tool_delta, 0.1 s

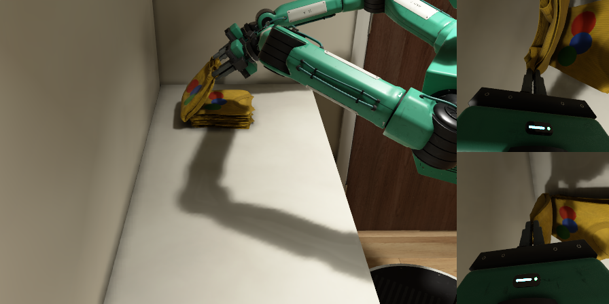R -42 672 1638, -80 59 -10, 60 80 1, 4. L -40 669 1490, -80 59 8, 59 81 1, 5. Base. Camera 862, 0 54 84, 100 1 0

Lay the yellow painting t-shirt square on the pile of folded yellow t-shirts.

R500507498499500501499 L500506499500500500499 B500500500
